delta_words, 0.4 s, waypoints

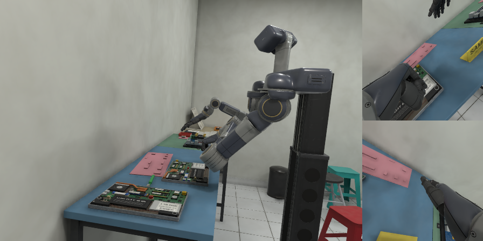R 107 253 1572, 0 100 0, -93 0 37, 23, tips 60 101 76, 24 136 104, 4 142 112, -17 136 106, -41 117 91. L 169 324 1309, -7 98 17, 90 14 -42, 0, tips 21 -44 80, 17 -48 124, 6 -43 74, -10 -41 66, -22 -39 60. Base. Camera 404, 1 11 99, 100 -7 0

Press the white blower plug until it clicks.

R right 0 close 23t463445505i493412520m502401465r507404465l519421473 L right 0t501499500i500500499m500500500r500500500l500500500 B500500500
